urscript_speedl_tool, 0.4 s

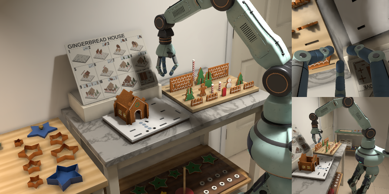R 71 598 1496, 0 100 -4, -95 2 32, 28, tips 0 -22 146, 19 11 146, -19 11 147. Camera 1628, -2 44 90, 100 5 0

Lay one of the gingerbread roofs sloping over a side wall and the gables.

speedl(in_tool([-0.256, -0.096, 0.046, -0.04, -0.06, -0.66]), a=5)
rq_move(204)
set_thumb([0.000, 0.000, 0.000])
set_index([0.000, 0.000, 0.000])
set_middle([0.000, 0.000, 0.000])
